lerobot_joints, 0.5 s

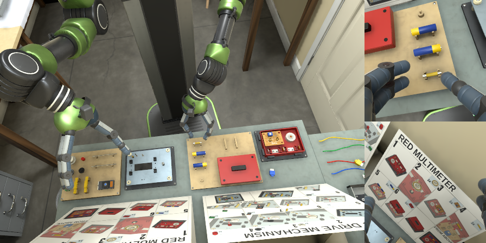R joints 14 -7 125 40 -105 28, 522 -215 357, 78 15 -61, 51 -72 48, 126, tips 0 -75 146, 12 74 147, -12 74 147. L joints -32 -21 89 41 -38 57, 367 38 60, 63 -6 -78, -34 -92 -20, 39, tips 0 29 145, 12 -27 147, -12 -28 147. Torso joints 843. Base. Camera 731 -19 845, -48 1 -88, 20 98 -10
{"right_j1.pos": 14.4, "right_j2.pos": -6.9, "right_j3.pos": 124.7, "right_j4.pos": 40.2, "right_j5.pos": -104.7, "right_j6.pos": 28.2, "right_grip.pos": 100, "right_thumb_x.pos": 0.0, "right_thumb_y.pos": -74.9, "right_thumb_z.pos": 145.6, "right_index_x.pos": 11.5, "right_index_y.pos": 73.7, "right_index_z.pos": 146.7, "right_middle_x.pos": -11.5, "right_middle_y.pos": 73.7, "right_middle_z.pos": 146.7, "left_j1.pos": -31.7, "left_j2.pos": -21.4, "left_j3.pos": 89.0, "left_j4.pos": 41.2, "left_j5.pos": -37.8, "left_j6.pos": 57.3, "left_grip.pos": 31, "left_thumb_x.pos": 0.0, "left_thumb_y.pos": 28.5, "left_thumb_z.pos": 145.3, "left_index_x.pos": 11.5, "left_index_y.pos": -27.4, "left_index_z.pos": 146.7, "left_middle_x.pos": -11.5, "left_middle_y.pos": -27.8, "left_middle_z.pos": 147.1, "t1.pos": 842.9, "forward.pos": 0.0, "left.pos": 0.0, "turn_left.pos": 0.0}

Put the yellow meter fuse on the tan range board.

{"right_j1.pos": 14.4, "right_j2.pos": -6.9, "right_j3.pos": 124.7, "right_j4.pos": 40.2, "right_j5.pos": -104.7, "right_j6.pos": 28.2, "right_grip.pos": 100, "right_thumb_x.pos": 0.0, "right_thumb_y.pos": -74.8, "right_thumb_z.pos": 145.6, "right_index_x.pos": 11.5, "right_index_y.pos": 73.6, "right_index_z.pos": 146.8, "right_middle_x.pos": -11.5, "right_middle_y.pos": 73.6, "right_middle_z.pos": 146.8, "left_j1.pos": -34.4, "left_j2.pos": -21.5, "left_j3.pos": 88.1, "left_j4.pos": 42.6, "left_j5.pos": -33.2, "left_j6.pos": 58.9, "left_grip.pos": 31, "left_thumb_x.pos": 0.0, "left_thumb_y.pos": 28.8, "left_thumb_z.pos": 145.2, "left_index_x.pos": 11.5, "left_index_y.pos": -27.2, "left_index_z.pos": 146.7, "left_middle_x.pos": -11.5, "left_middle_y.pos": -28.0, "left_middle_z.pos": 147.1, "t1.pos": 842.9, "forward.pos": -0.1, "left.pos": 0.2, "turn_left.pos": 0.0}
